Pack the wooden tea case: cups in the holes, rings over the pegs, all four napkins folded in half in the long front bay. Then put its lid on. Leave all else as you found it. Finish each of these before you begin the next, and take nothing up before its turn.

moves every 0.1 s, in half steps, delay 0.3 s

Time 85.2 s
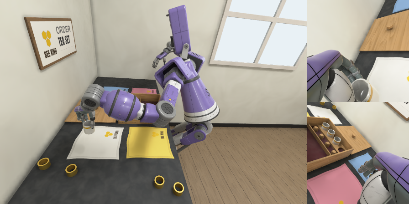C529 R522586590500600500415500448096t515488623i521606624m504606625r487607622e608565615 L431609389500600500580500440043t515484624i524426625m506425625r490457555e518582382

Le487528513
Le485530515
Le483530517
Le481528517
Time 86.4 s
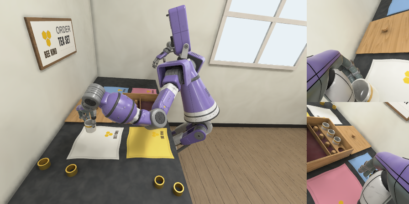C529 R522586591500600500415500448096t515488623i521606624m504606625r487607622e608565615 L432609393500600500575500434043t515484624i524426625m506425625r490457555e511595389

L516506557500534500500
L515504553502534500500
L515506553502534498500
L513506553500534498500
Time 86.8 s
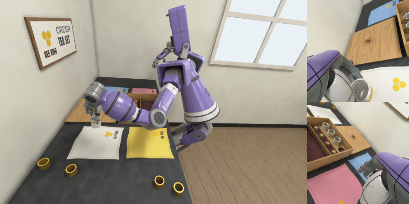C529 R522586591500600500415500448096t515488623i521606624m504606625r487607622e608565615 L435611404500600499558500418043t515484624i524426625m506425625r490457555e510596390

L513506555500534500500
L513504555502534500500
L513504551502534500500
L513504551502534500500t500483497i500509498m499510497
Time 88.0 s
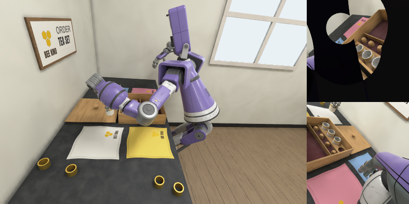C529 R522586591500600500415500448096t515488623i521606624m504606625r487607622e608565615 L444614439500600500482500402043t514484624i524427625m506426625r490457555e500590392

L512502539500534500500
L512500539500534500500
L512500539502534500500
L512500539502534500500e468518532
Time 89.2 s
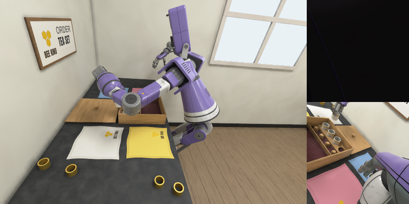C529 R522586591500600500415500448096t515488623i521606624m504606625r487607622e608565615 L452614467500600500416500445043t515484624i525427625m506426625r490457555e479587409

L510500537500534500500e472494540
L510500539500532500500e474494540
L511500541500534500500e474486540
L509502542500534500500e474478540
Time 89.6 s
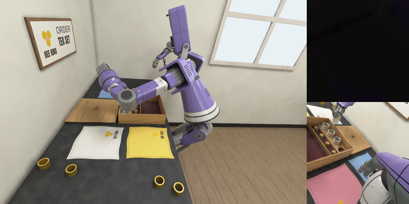C529 R522586591500600500415500448096t515488623i521606624m504606625r487607622e608565615 L454615474500600500406500466043t515484624i525427625m506426625r490457555e474587415

L509500544500532500500e473474544
L509500546500534500500e473476548
L507500546502534500500e475476552
L505500550502534500500e477474556
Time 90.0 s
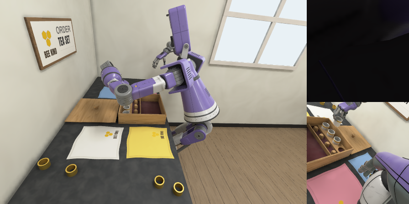C529 R522586591500600500415500448096t515488623i521606624m504606625r487607622e608565615 L456615483500600500400500492043t515484624i525427625m506426625r490457555e468584424

L505502554500534500500e478472563
L504504558500534500500e480474569
L502502562500532500500e484472571
L502502562500532502500e489472575
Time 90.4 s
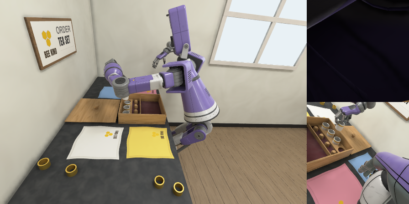C529 R522586590500600500415500448096t515488623i521606624m504606625r487607622e608565615 L458615494500600500402500518043t515484624i525427625m506426625r490457555e463578435

L500504564502532502500e493472579
L498508564502528500500e499476576
L498516558500520500500e502482570
L499522548500514500500e505484556
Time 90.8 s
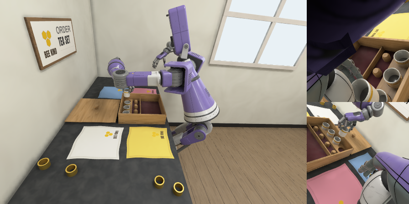C529 R522586591500600500415500448096t515488623i521606624m504606625r487607622e608565615 L458616507500600500409500542043t515484624i525427625m506426625r490457555e459572451

L498520536502510502500e505484544
L499514524502508502500e504484530
L501506510
hold
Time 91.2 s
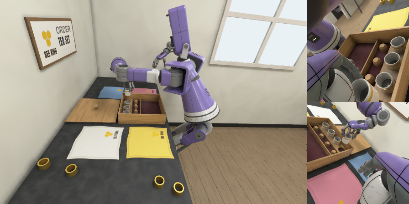C529 R522586591500600500415500448096t515488623i521606624m504606625r487607622e608565615 L457620519501600500416501555043t515484624i525427625m506426625r490457555e459568467

hold
hold
L500502500500502500500
L500506500500506500500e500492506
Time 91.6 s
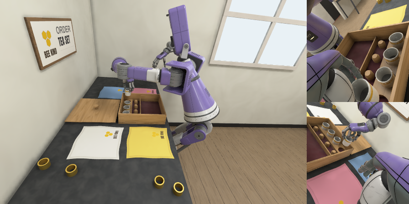C529 R522586591500600500415500448096t515488623i521606624m504606625r487607622e608566615 L457621521500600500418500557043t515484624i525427625m506426625r490457555e460566471

L500510500500508500500e500490508
L500514500500510500500e501494510
L500524500498510500500e503494512
L500530500500510500500e503492512
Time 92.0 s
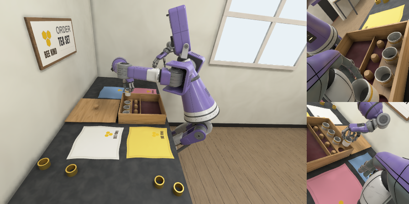C529 R522586591500600500415500448096t515488623i521606624m504606625r487607622e608566615 L457622521500600500420500559043t515484624i525427625m506426625r490457555e460566471

L500532500
L500534500
L500530500
L500524500
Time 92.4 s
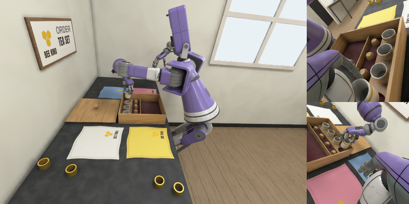C529 R522586591500600500415500448096t515488623i521606624m504606625r487607622e608565615 L457628521500600500424500565043t515484624i525427625m506426625r490457555e460564473

L500518500
L500512500
L500506500
hold
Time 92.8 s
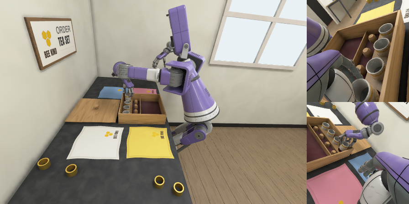C529 R522586591500600500415500448096t515488623i521606624m504606625r487607622e608566615 L457634521500600500424500565043t515484624i525427625m506426625r490457555e461568474

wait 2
L500500500
L500502500
L500506500
L500508500
L500508500
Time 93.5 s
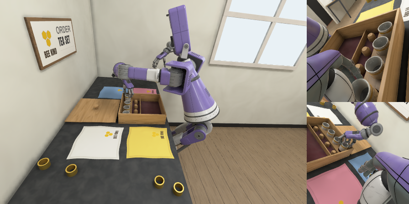C529 R522586591500600500415500448096t515488623i521606624m504606625r487607622e608566615 L457635521500600500424500565043t515484624i525427625m506426625r490457555e461569474

L500510500
L500510500
L500510500
L500510500
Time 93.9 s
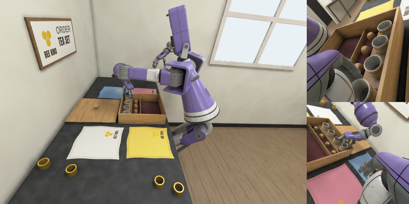C529 R522586591500600500415500448096t515488623i521606624m504606625r487607622e608566615 L457637521500600500424500565043t515484624i525427625m506426625r490457555e461570474

L500510500
L500508500
L500508500
L500506500
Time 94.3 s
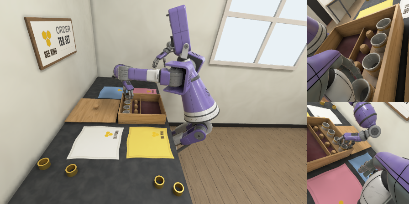C529 R522586591500600500415500448096t515488623i521606624m504606625r487607622e608566615 L457639521500600500424500565043t515484624i525427625m506426625r490457555e461571475

L500506500i498509498m500508498
L500504500
hold
L500502500
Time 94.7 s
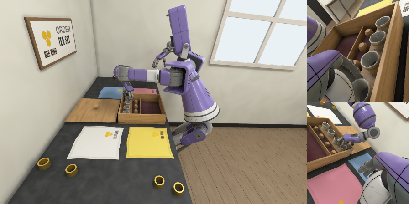C529 R522586591500600500415500448096t515488623i521606624m504606625r487607622e608566615 L457641521500600500424500565043t515484624i525427625m506426625r490457555e461572475

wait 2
Lt501491499i499504499m500504499
Lt500499500i500500501m500501500
Lt500501500i500499500m500499500
Lt500501500i500499500m500498500
Lt500502500i500498500m500498500
L500502500t500502500i500497500m500497500
Lt500505500i500494500m500494500r500502504
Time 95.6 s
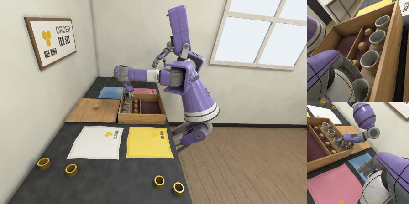C529 R522586591500600500415500448096t515488623i521606624m504606625r487607622e608566615 L457641521500600500424500565046t515486624i524425625m506424625r490457555e461572475

Lt500502500r500503506
Lr500503507
Lr500501506
Li500499500r500500504
